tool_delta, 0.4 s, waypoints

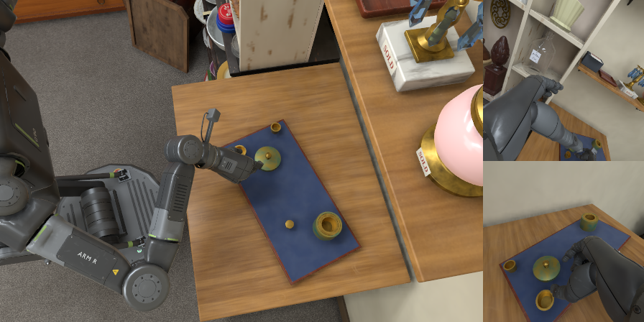R 26 944 391, 31 83 47, 84 -1 -54, 31, tips 15 15 124, 15 78 125, 6 44 74, -10 40 66, -21 39 60. L -264 493 678, 69 36 -63, -69 6 -72, 96, tips 15 12 123, 21 -106 124, 4 -106 125, -13 -107 122, -28 -104 102. Camera 1041, 1 93 37, 100 -1 0

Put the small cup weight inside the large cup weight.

R503457506505499494501t499500500i500500500m500500500r500500500l499500499 L500500500
